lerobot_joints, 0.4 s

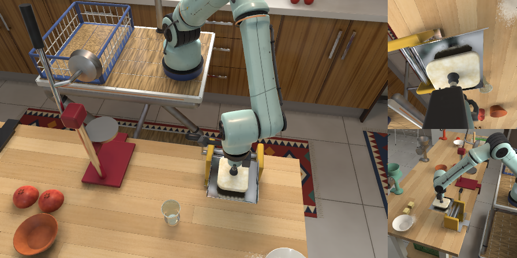R joints 48 40 -15 95 18 46 -72, 509 -587 164, 5 2 -100, 0 -100 -2, 0. Camera 470 -1044 880, -11 64 -76, 99 16 -1
{"j1.pos": 48.0, "j2.pos": 39.9, "j3.pos": -15.4, "j4.pos": 95.1, "j5.pos": 17.6, "j6.pos": 46.3, "j7.pos": -72.3, "grip.pos": 0}

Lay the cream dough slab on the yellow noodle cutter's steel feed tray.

{"j1.pos": 49.1, "j2.pos": 41.4, "j3.pos": -14.3, "j4.pos": 95.2, "j5.pos": 18.6, "j6.pos": 44.7, "j7.pos": -73.4, "grip.pos": 0}
